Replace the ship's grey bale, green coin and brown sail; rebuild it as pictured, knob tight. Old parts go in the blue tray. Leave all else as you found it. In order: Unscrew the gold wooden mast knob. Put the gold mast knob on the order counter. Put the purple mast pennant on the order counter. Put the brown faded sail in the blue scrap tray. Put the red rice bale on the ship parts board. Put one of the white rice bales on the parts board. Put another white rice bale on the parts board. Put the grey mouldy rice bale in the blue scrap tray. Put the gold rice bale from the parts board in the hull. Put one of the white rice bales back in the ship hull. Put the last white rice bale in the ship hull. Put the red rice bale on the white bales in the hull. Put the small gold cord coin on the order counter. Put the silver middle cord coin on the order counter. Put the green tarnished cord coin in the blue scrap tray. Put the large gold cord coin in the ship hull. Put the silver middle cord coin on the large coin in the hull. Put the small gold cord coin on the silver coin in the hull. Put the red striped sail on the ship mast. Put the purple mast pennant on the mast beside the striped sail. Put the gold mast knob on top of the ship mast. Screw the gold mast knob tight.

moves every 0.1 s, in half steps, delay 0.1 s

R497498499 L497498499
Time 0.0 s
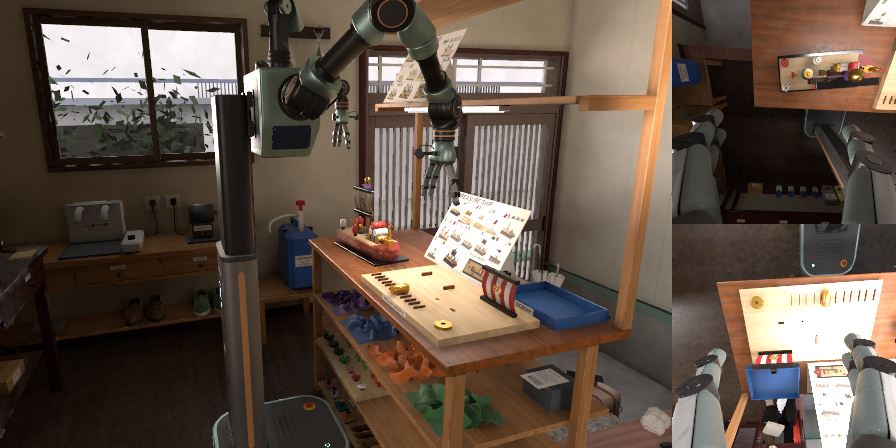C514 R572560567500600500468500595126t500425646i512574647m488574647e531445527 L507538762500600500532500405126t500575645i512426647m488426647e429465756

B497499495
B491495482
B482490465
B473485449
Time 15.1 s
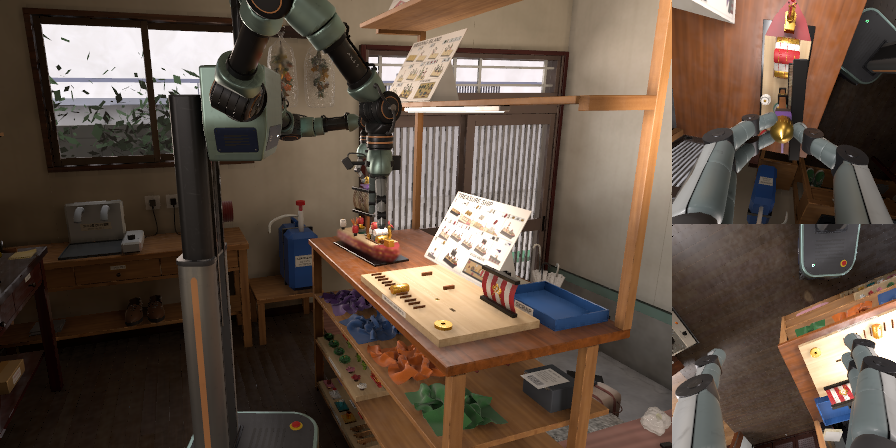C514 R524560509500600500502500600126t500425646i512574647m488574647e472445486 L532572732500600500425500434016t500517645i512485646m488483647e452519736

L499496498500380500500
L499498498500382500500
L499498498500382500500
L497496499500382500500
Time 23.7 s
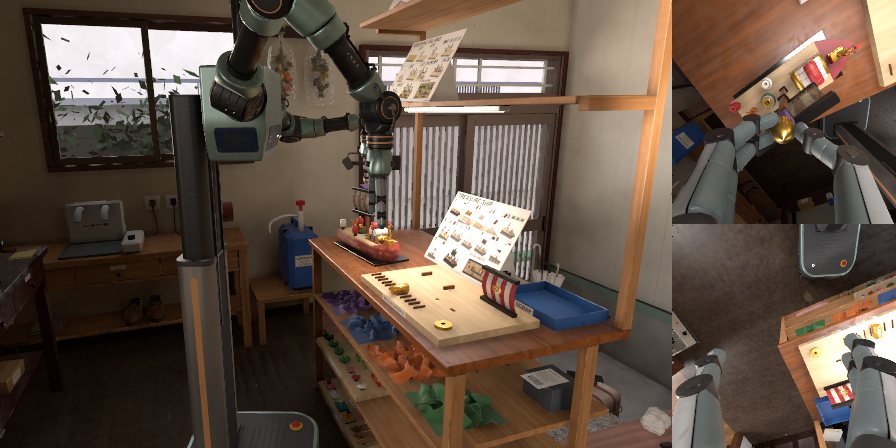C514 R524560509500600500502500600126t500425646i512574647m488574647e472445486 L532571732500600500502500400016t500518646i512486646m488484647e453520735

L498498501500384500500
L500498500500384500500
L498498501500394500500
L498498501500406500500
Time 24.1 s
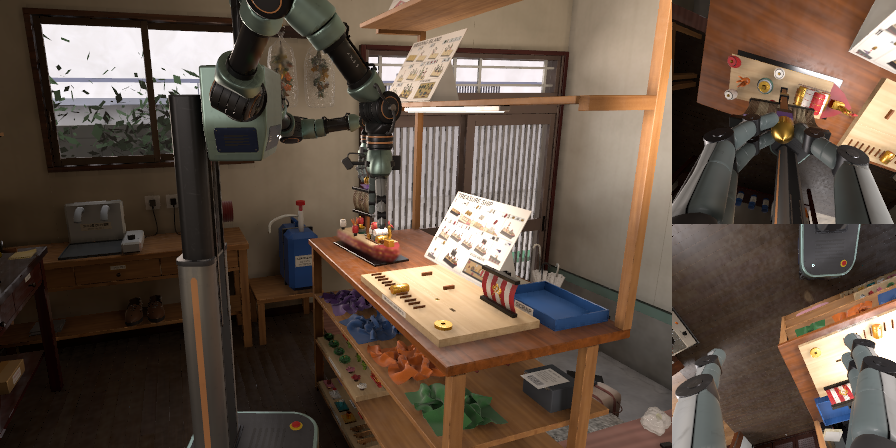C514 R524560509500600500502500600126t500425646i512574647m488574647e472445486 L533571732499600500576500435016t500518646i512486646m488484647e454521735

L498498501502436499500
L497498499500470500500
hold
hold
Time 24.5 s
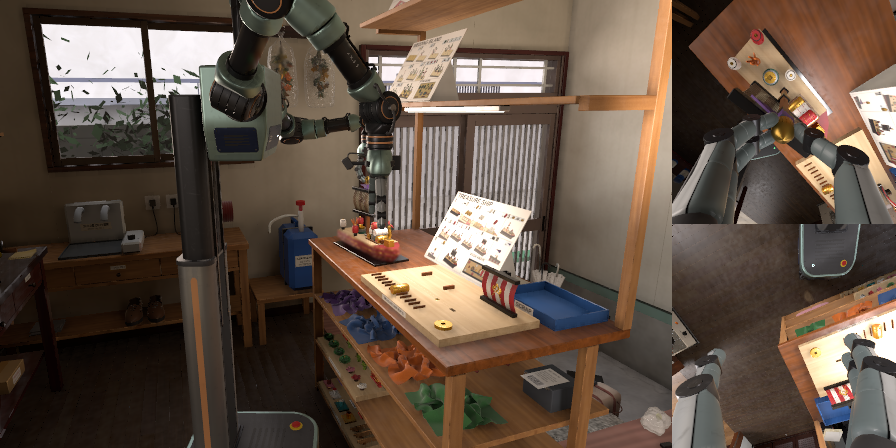C514 R524560509500600500502500600126t500425646i512574647m488574647e472445486 L533571732499600500595500468016t500518646i512486646m488484647e454522734

Lt500490496i500505498m500508497
Lt500497499i500502499m500502499
Lt500501500i500499500m500499500
Lt500502500i500498500m500498500
Lt500503500i500497500m500497500
Lt500504500i500495500m500495500
Lt500508500i500490500m500491500
Lt500506500m500493500
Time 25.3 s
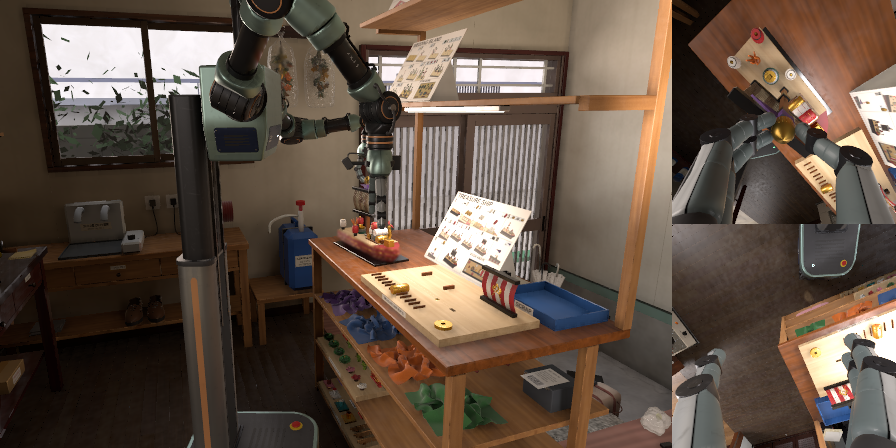C514 R524560509500600500502500600126t500425646i512574647m488574647e472445486 L533571732499600500595500468025t500522646i512481646m488479647e454522734

Li500494500m500496499
hold
L496496499502506499500
L496496499502536499500
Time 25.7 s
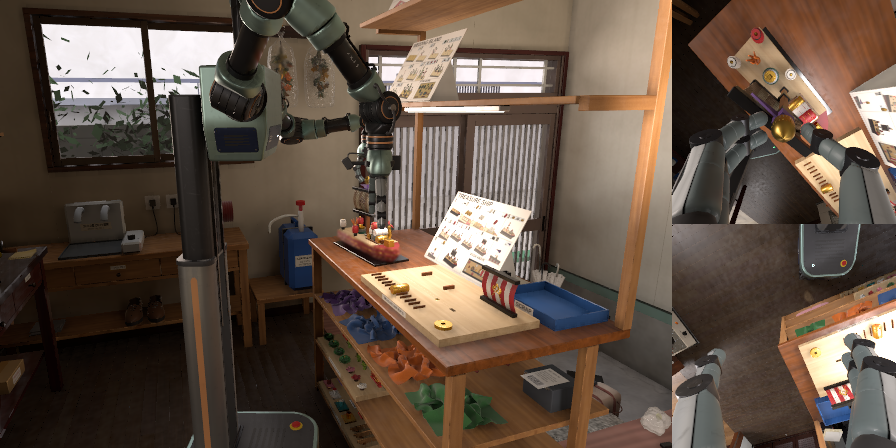C514 R524560509500600500502500600126t500425646i512574647m488574647e472445486 L533571732499600500594500467036t500527646i512474646m488474646e454521734

L495498497500568500500
L495498497500594500500
L495498497500608500500
L496498499500616500500
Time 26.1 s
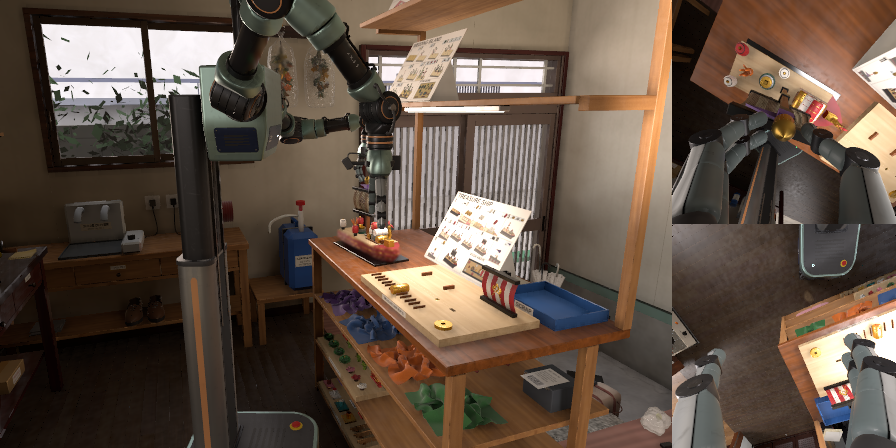C514 R524560509500600500502500600126t500425646i512574647m488574647e472445486 L533571732500600501565501424037t500528646i512474646m488474646e453521735

L496498499500618500500
L494498500500616500500
L493498498500618500500
L494498500500618500500
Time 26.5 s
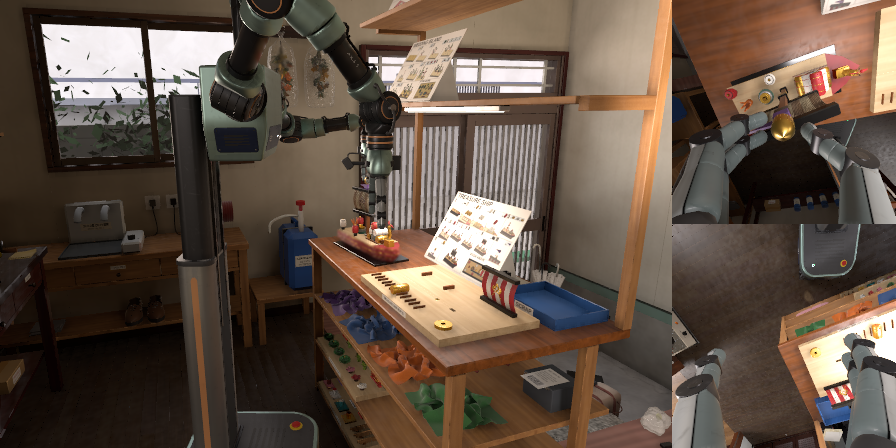C514 R524560509500600500502500600126t500425646i512574647m488574647e472445486 L532571732500600501487501401037t500528646i512474646m488474646e453519735

L496498499500618500500
L496498501500618500500
L496498501500618500500
L494498502500616500500
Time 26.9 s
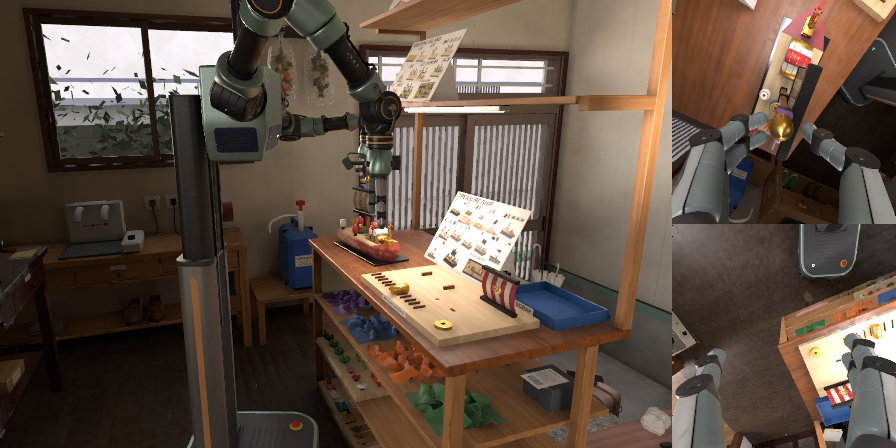C514 R524560509500600500502500600126t500425646i512574647m488574647e472445486 L532571732500600501417500445037t500528646i512474646m488474646e452518736

L494496502500616500500
L496496501500616500500
L498498501500618500500
L498498501500618500500
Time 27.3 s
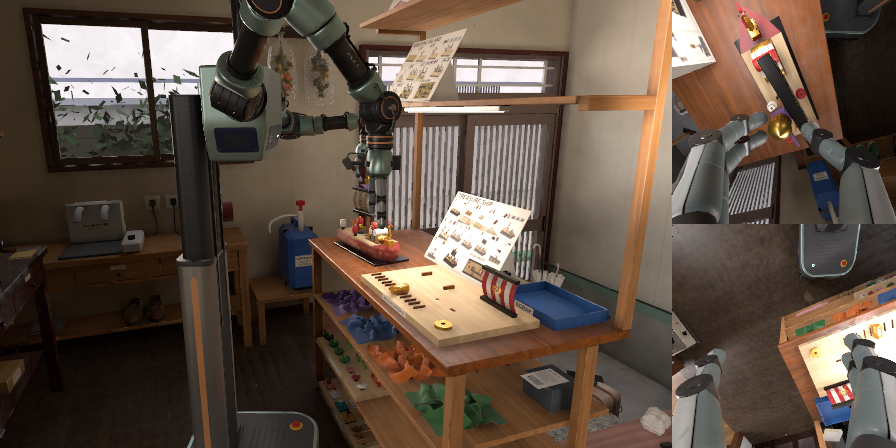C514 R524560509500600500502500600126t500425646i512574647m488574647e472445486 L532571733500600500403500526037t500528646i512474646m488474646e452517736

L498498501500616500500
L498498501500616500500
L500498500500616500500
L500498500500616500500
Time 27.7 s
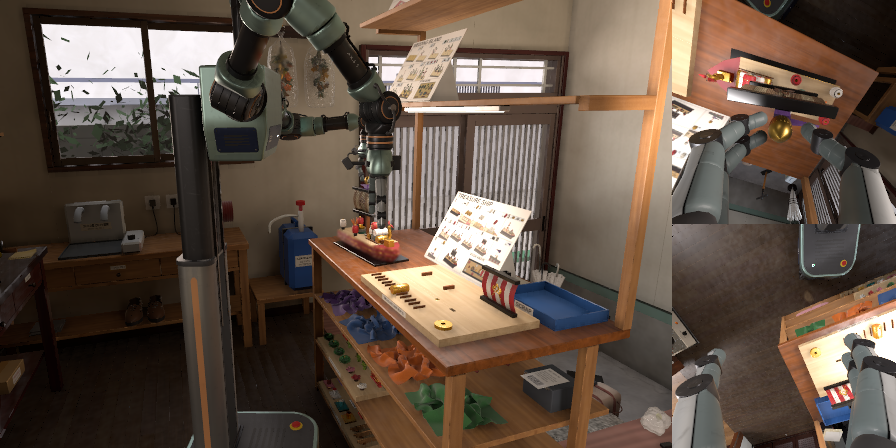C514 R524560509500600500502500600126t500425646i512574647m488574647e472445486 L532571733500600500455500589037t500528646i512474646m488474646e453519736

L499498498500618500500
L497498499500618500500
L499496498500616500500
L499496498500602500500
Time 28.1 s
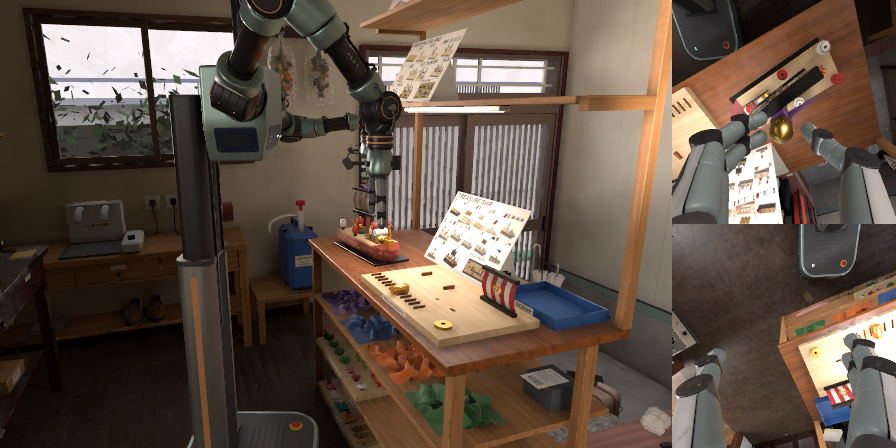C514 R524560509500600500502500600126t500425646i512574647m488574647e472445486 L533571733500600500537501593037t500528646i512474646m488474646e454521735

L497498497500582500500
L496498499502548499500
L497498499
hold
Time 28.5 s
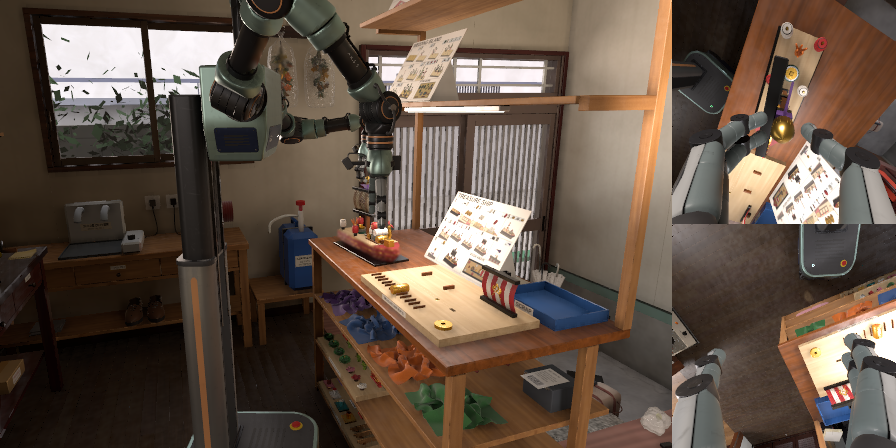C514 R524560509500600500502500600126t500425646i512574647m488574647e472445486 L533571733499600500576500565037t500528646i512474646m488474646e454521735

hold
Lt500494499i500504500m500504500
Lt500494499
Lt500495500i500504500m500504500
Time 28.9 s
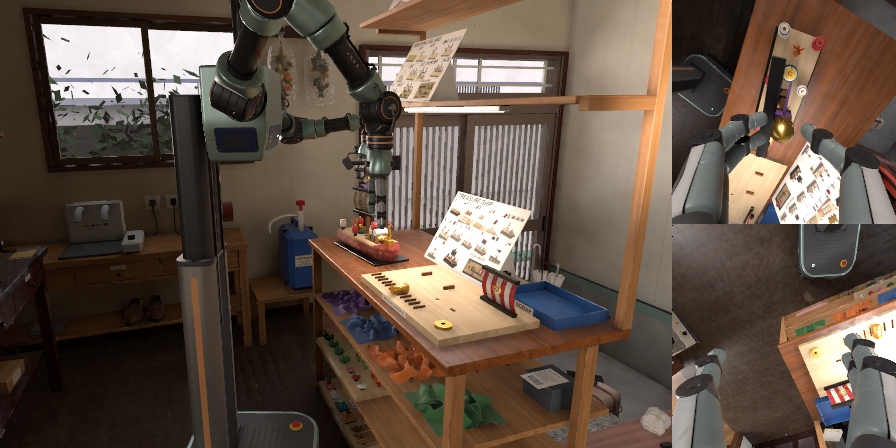C514 R524560509500600500502500600126t500425646i512574647m488574647e472445486 L533571733499600500576500565033t500525645i512475646m488475646e454521734

L496498499t500496500i500504500m500504500
Lt500496500i500504500m500504500
Lt500496500i500504500m500504500
Lt500496500i500504500m500504500
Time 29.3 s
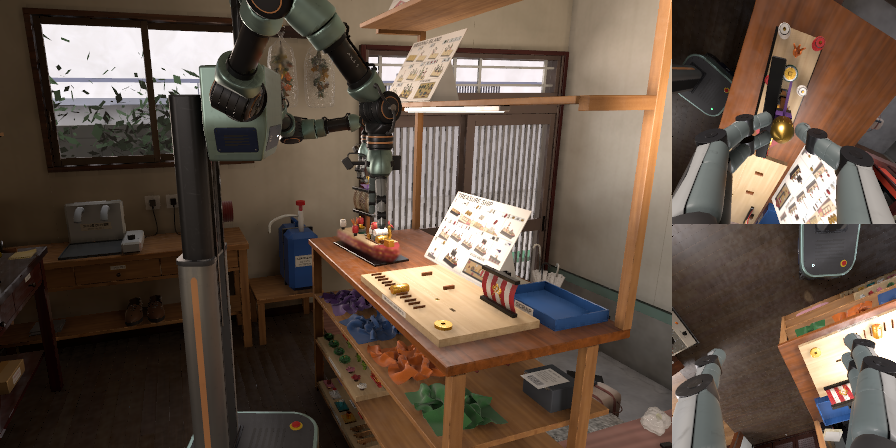C514 R524560509500600500502500600126t500425646i512574647m488574647e472445486 L533571733500600500576500565023t500520645i512480646m488480646e454521735

Lt500496500i500504500m500504500
Lt500501500i500504500m500499500
Lt500499500i500501500m500501500
L497498499500494500500t500494498i500503499m500504499
L496498499499464498500t500488496i500506498m500508498
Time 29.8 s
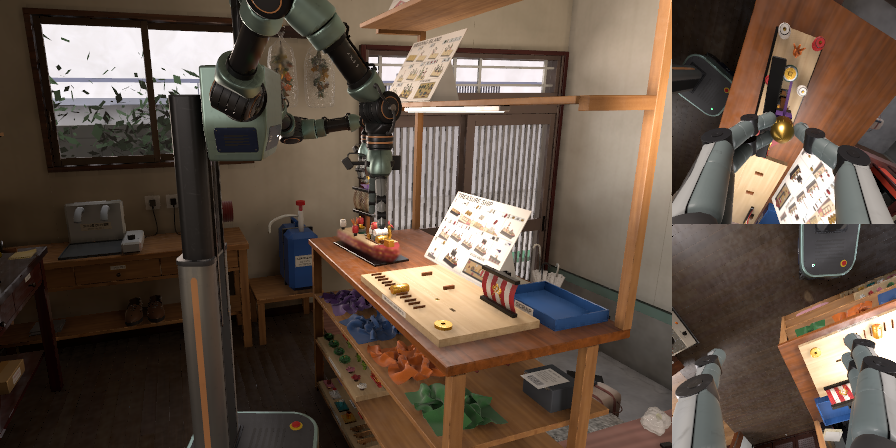C514 R524560509500600500502500600126t500425646i512574647m488574647e472445486 L533571733499600500575500566019t500518646i512483647m488481647e454521735

L496498499499432498500t500492497i500504498m500506498
L494498502500406500500t500492497i500505498m500507498
L496496499498392501500t500492497i500506498m500508498
L496496499500382500500t500490496i500507497m500509497
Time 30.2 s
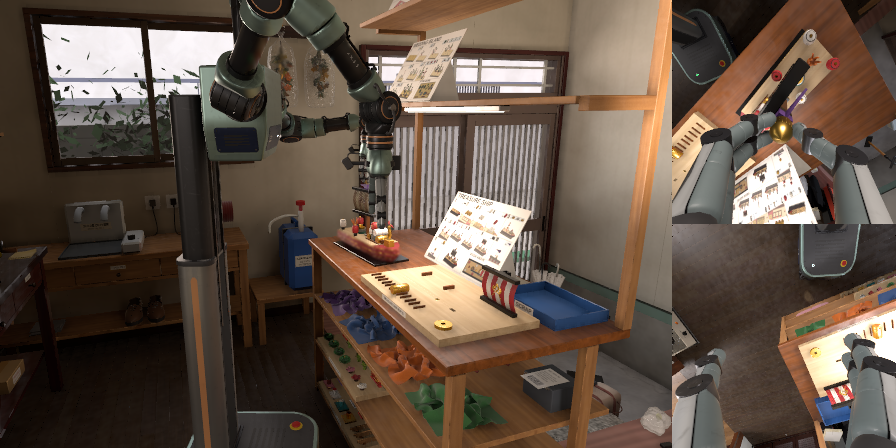C514 R524560509500600500502500600126t500425646i512574647m488574647e472445486 L533571733500600500523500597017t500517645i512483646m488482647e453520735

L494498500500382500500t500489495i500508497
L493496498500384500500m500510496
L493496498500382500500
L495496497500382500500
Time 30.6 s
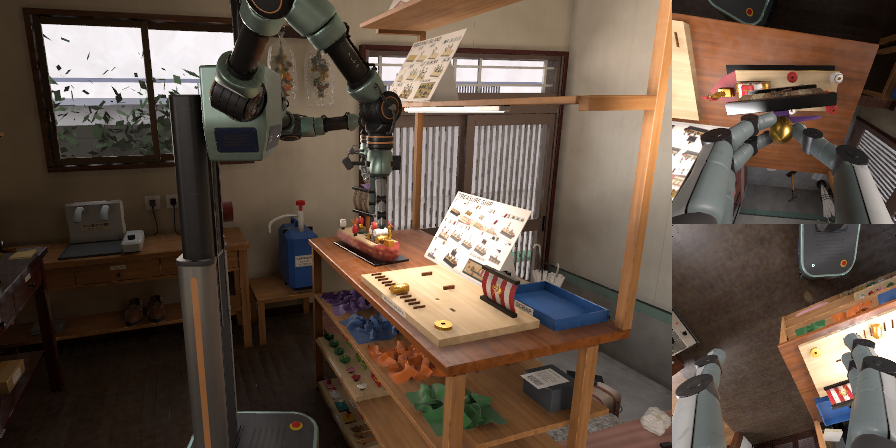C514 R524560509500600500502500600126t500425646i512574647m488574647e472445486 L532571733500600500442500581016t500516645i512484646m488482646e452518736

L495496497500382500500
L495496497500382500500
L495496497500384500500
L497496497500386500500
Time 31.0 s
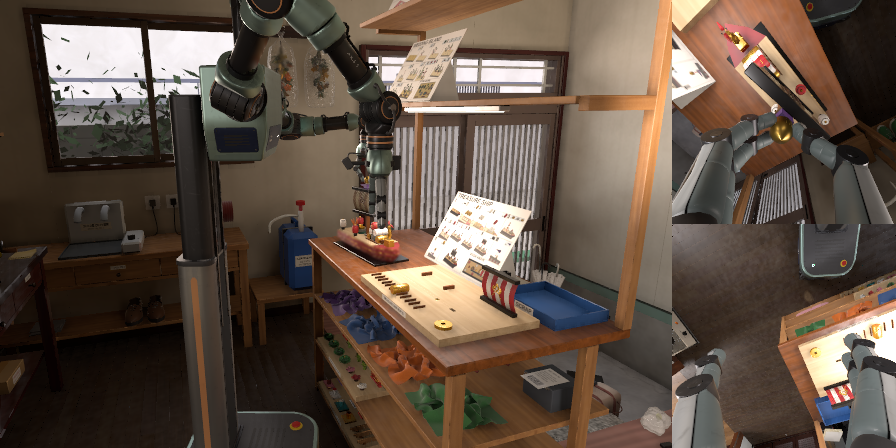C514 R524560509500600500502500600126t500425646i512574647m488574647e472445486 L532571732500600500400500509016t500516645i512484646m488482646e452518736

L497496497500386500500
L497496497500382500500
L497496497500382500500
L497496497500384500500
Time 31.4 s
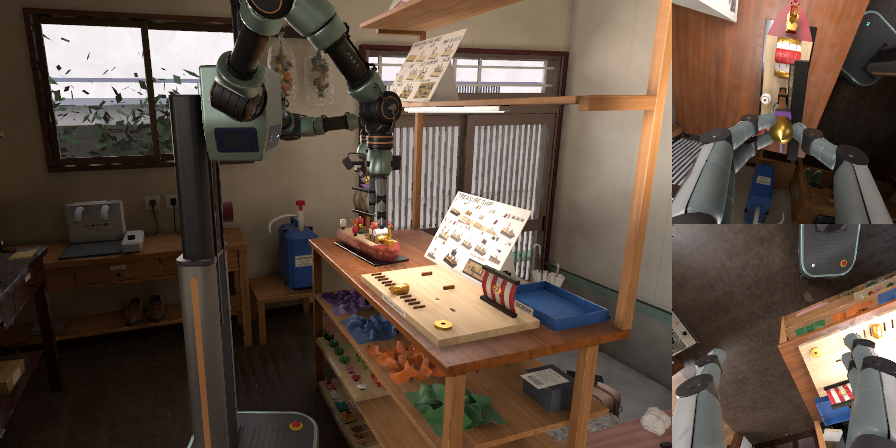C514 R524560509500600500502500600126t500425646i512574647m488574647e472445486 L532571732500600500426500432016t500516645i512484646m488482646e452518736

L497496497500382500500
L499496496500382500500
L499496498500384500500
L499498498500382500500
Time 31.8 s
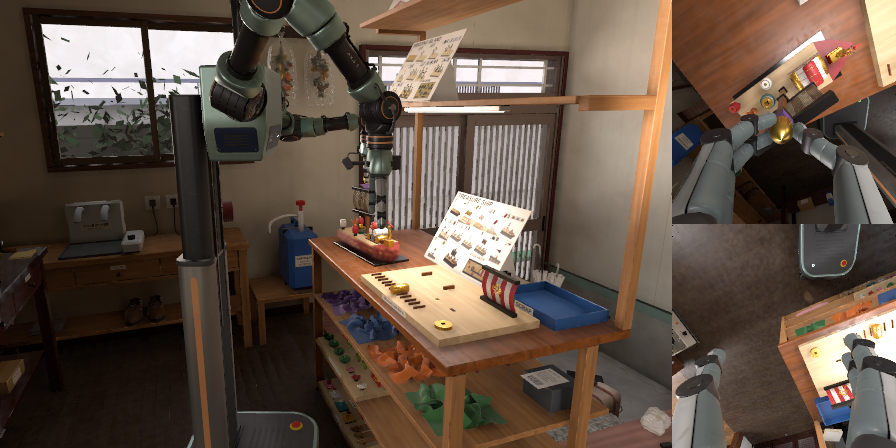C514 R524560509500600500502500600126t500425646i512574647m488574647e472445486 L532571732500600500502500400016t500516645i512484646m488482646e453519735

L499498498502382499500
L497496499500382500500
L498496501500386500500
L499498503500400500500
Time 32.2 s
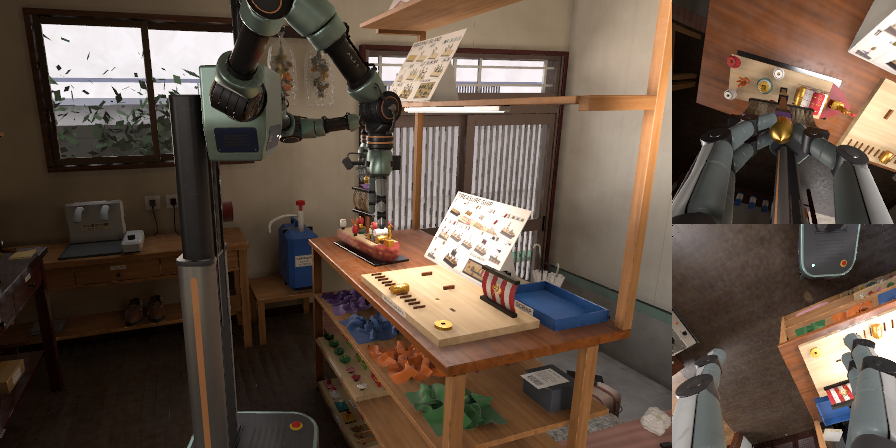C514 R524560509500600500502500600126t500425646i512574647m488574647e472445486 L533571732500600500576500434016t500516645i512484646m488482646e453520735

L498498501500418500500
L496498499500452500500
hold
hold
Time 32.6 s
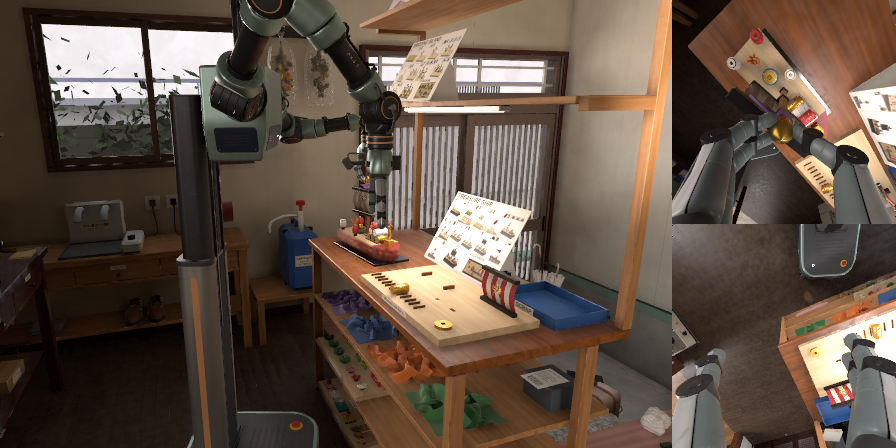C514 R524560509500600500502500600126t500425646i512574647m488574647e472445486 L533571732500600500595500468016t500516645i512484646m488482646e454521735

Lt500490496
Lt500495498i500503499m500505499
Lt500501500i500499500m500499500
Lt500502500i500498500m500498500
Lt500503500i500497500m500497500
Lt500503500i500496500m500496500
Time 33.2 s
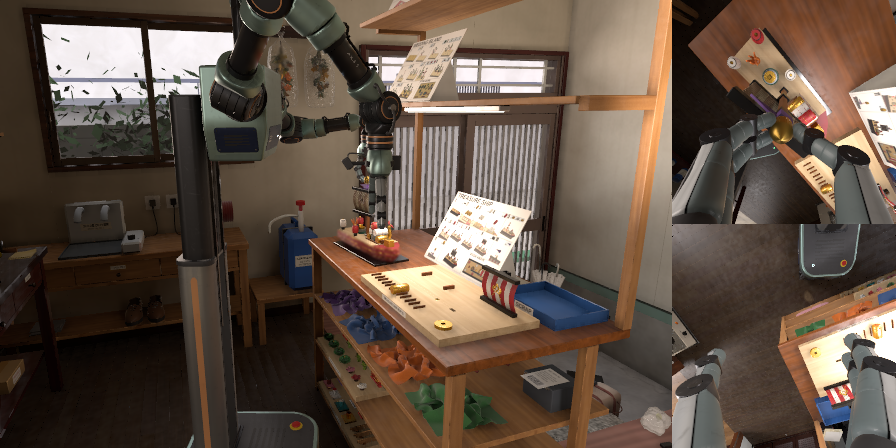C514 R524560509500600500502500600126t500425646i512574647m488574647e472445486 L533571732500600500595500468021t500519645i512482646m488480646e454521735

Lt500507500i500493500m500493500
Lt500507500m500495500
Lm500497500
Li500497500
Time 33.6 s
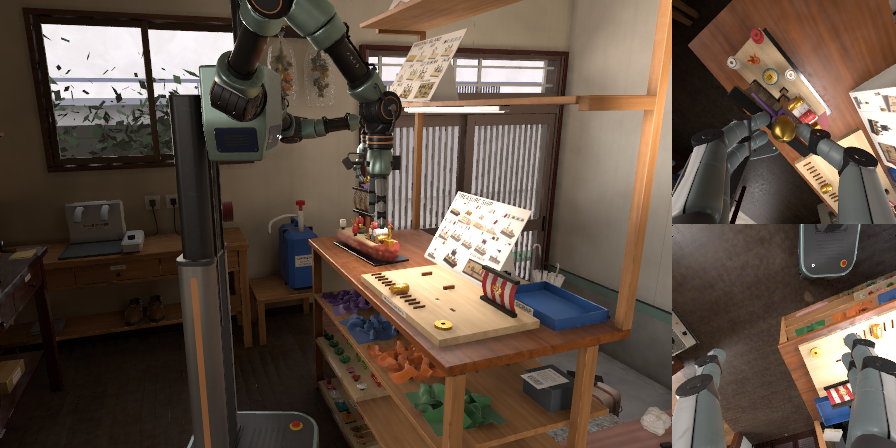C514 R524560509500600500502500600126t500425646i512574647m488574647e472445486 L533571732500600500595500468034t500526645i512476646m488474646e454521735

hold
L497496499500520500500
L497496497500552500500
L495498497500584500500
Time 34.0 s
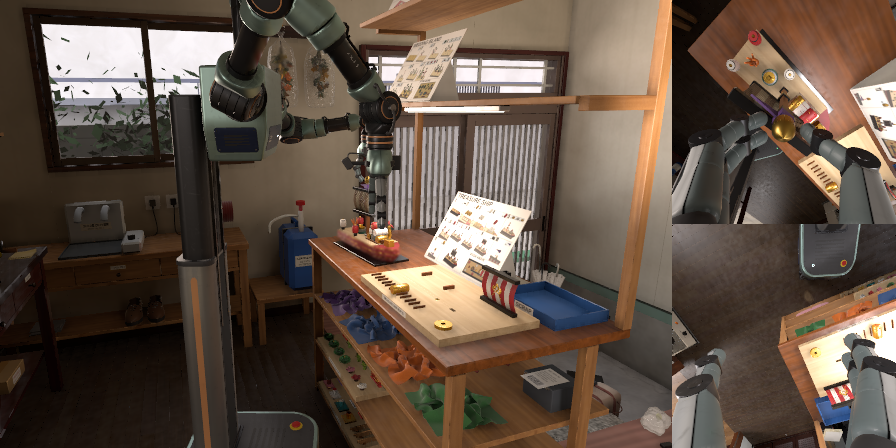C514 R524560509500600500502500600126t500425646i512574647m488574647e472445486 L533571732500600500588500452035t500527645i512474646m488474646e454521735

L495498497500602500500
L495498497500612500500
L495498497500616500500
L494498500500616500500
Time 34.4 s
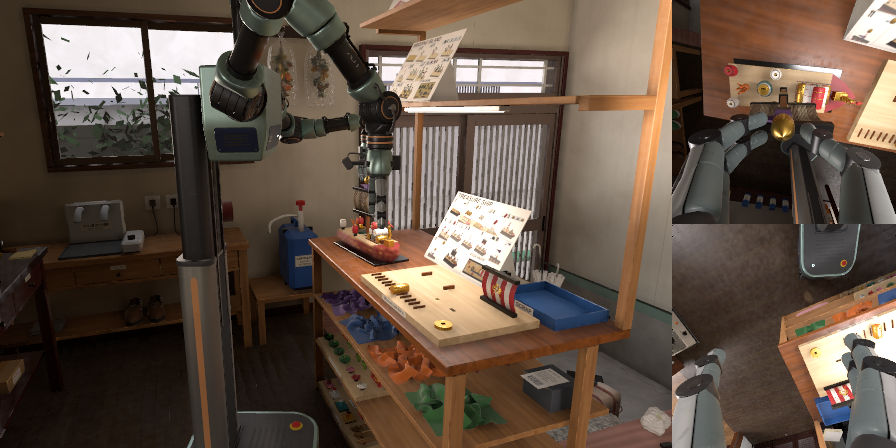C514 R524560509500600500502500600126t500425646i512574647m488574647e472445486 L533571732499600500528500404035t500527645i512474646m488474646e454521735

L494498500499616498500
L494498500499616498500
L494496500500618500500
L494496500500618500500
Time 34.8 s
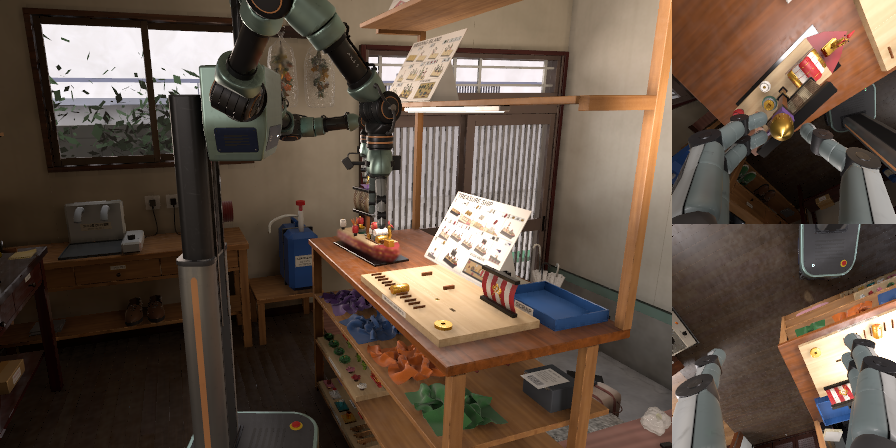C514 R524560509500600500502500600126t500425646i512574647m488574647e472445486 L532571732500600500446500416035t500527645i512474646m488474646e453519736

L496498501500616500500
L496498501500616500500
L496498501499616498500
L497498503499618498500
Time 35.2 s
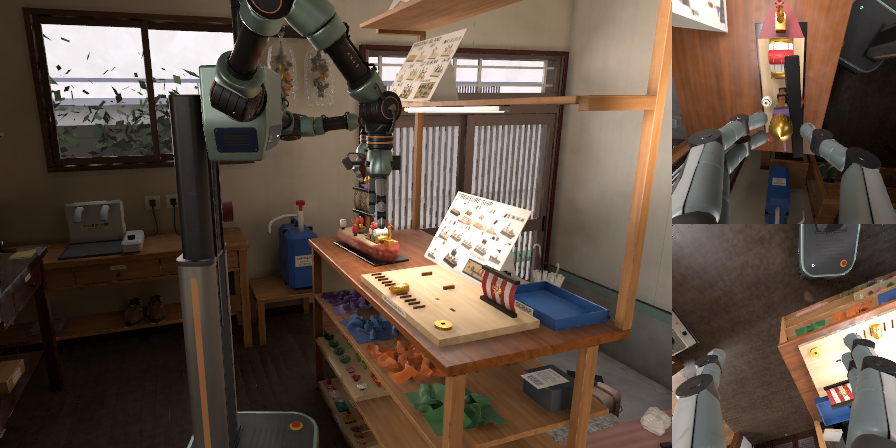C514 R524560509500600500502500600126t500425646i512574647m488574647e472445486 L532571732500600500401500484035t500527645i512474646m488474646e452517736

L496498501500616500500
L498498501500618500500
L498498501500618500500
L498498501500616500500
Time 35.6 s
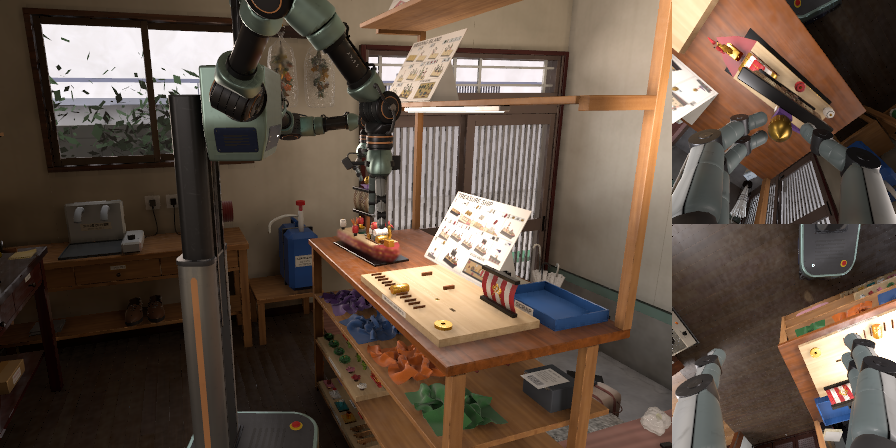C514 R524560509500600500502500600126t500425646i512574647m488574647e472445486 L532571733500600499423500563035t500527645i512474646m488474646e452518736

L498496501502616499500
L500496500499616498500
L500498500500616500500
L497498499500618500500
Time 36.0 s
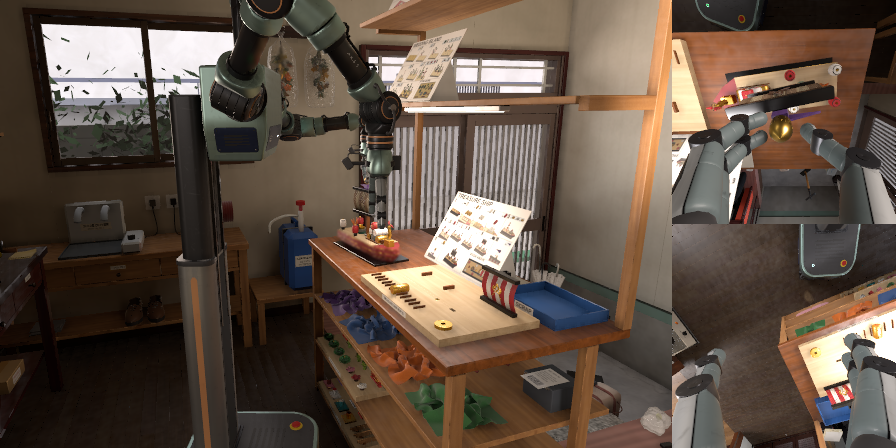C514 R524560509500600500502500600126t500425646i512574647m488574647e472445486 L532571733500600499495501600035t500527645i512474646m488474646e453519735

L499498498502618499500
L499498498500610500500
L499498496500594500500
L497498497500564500500
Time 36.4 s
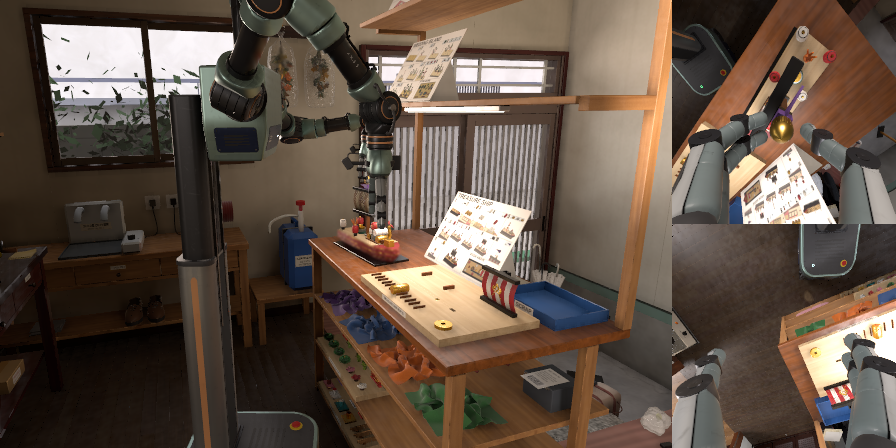C514 R524560509500600500502500600126t500425646i512574647m488574647e472445486 L533571733499600500567501574035t500527645i512474646m488474646e454521735

L496498499499530498500
hold
hold
Lm500501500
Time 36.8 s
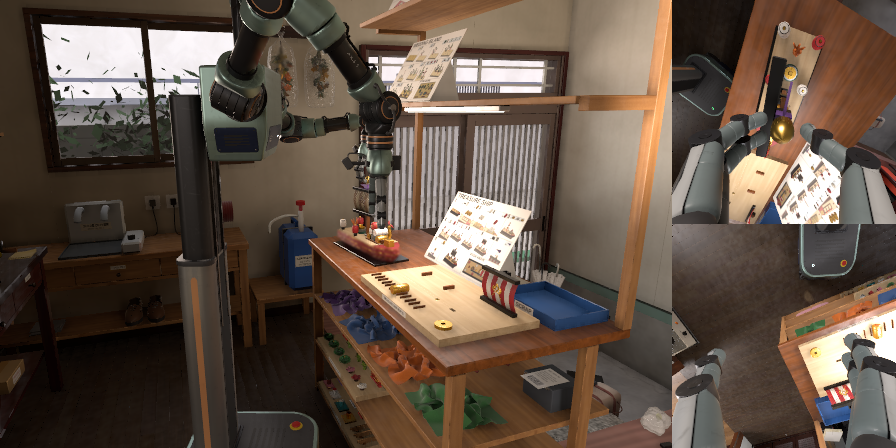C514 R524560509500600500502500600126t500425646i512574647m488574647e472445486 L533571733500600499576500565035t500527645i512474646m488474646e453520735

Lt500496500i500504500m500505500
hold
Lm500505500
Lt500496500i500504500m500505500
Li500504501m500505500
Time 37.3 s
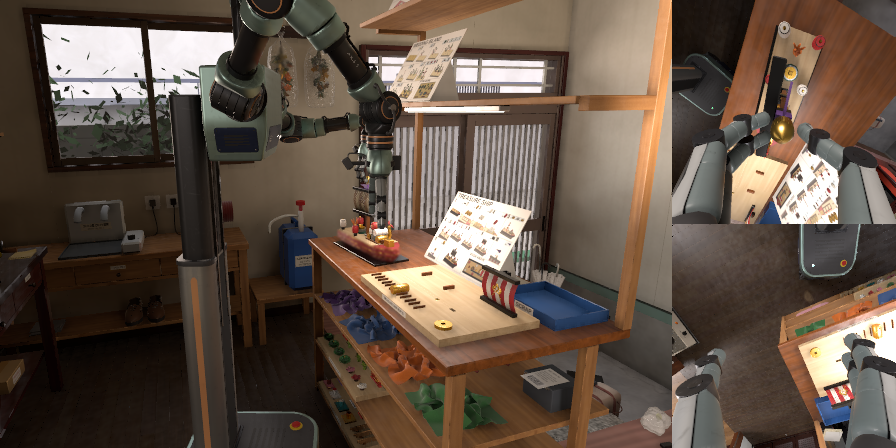C514 R524560509500600500502500600126t500425646i512574647m488574647e472445486 L533571733500600499576500565027t500523645i512478646m488479646e453520735

Lt500497501m500505500
Lt500497500i500504500m500505500
Lt500501500i500505500m500500499
Li500505500m500499500
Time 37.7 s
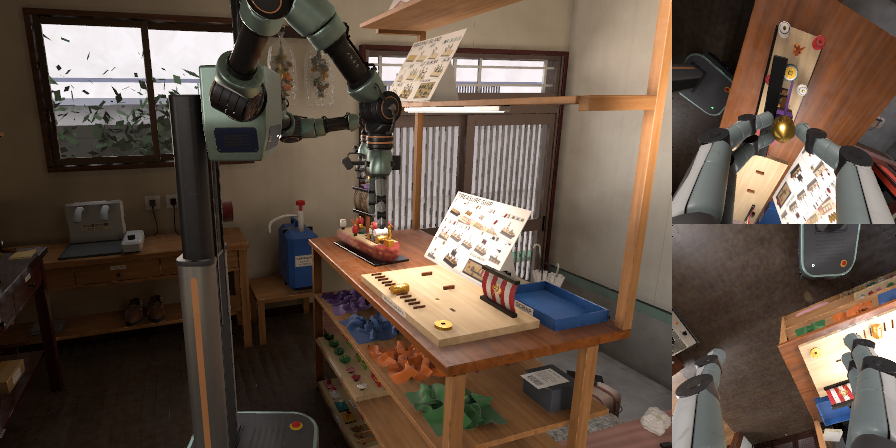C514 R524560509500600500502500600126t500425646i512574647m488574647e472445486 L533571733500600499576500565021t500520645i512482647m488483647e453520735

Li500505500
L497498499500480500500i500501500
L496498499500448500500t500495499i500503499m500504499
L496498499500418500500t500492498i500505498m500506498
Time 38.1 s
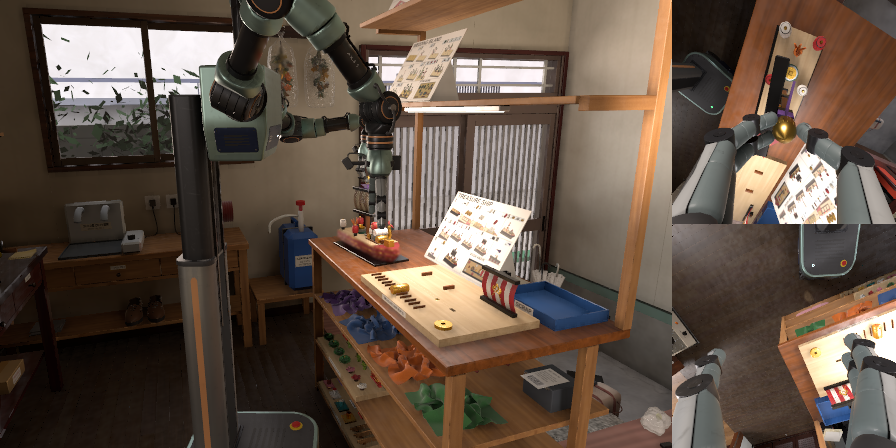C514 R524560509500600500502500600126t500425646i512574647m488574647e472445486 L533571733500600499569501572021t500522645i512485647m488482647e453520735

L496496499500396500500t500493498i500504498m500505498
L496496499500386500500t500494498i500505498m500506498
L494496500500382500500t500493498i500505498m500507498
L494496500500384500500t500491497i500506498
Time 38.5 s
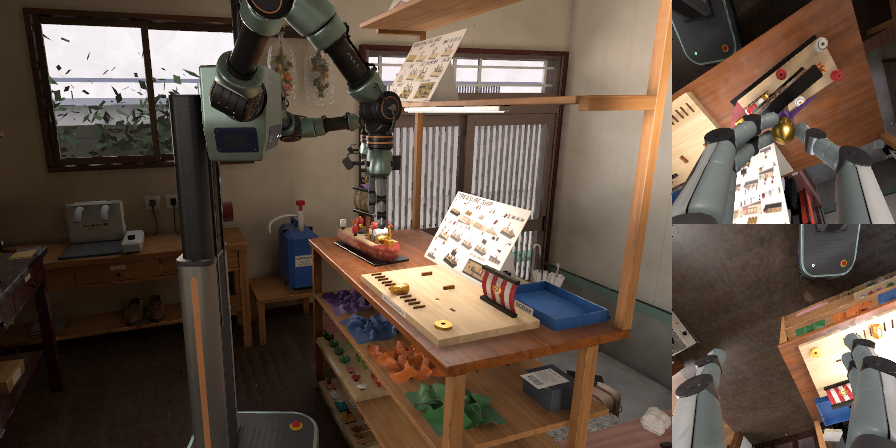C514 R524560509500600500502500600126t500425646i512574647m488574647e472445486 L533571733500600499501501600018t500520645i512486646m488483646e453519736

L493496498500384500500t500490496i500507497m500508497
L495496497500382500500t500489496i500508497m500509497
L495496497500384500500
L495496497500384500500t500489496i500509497m500511497
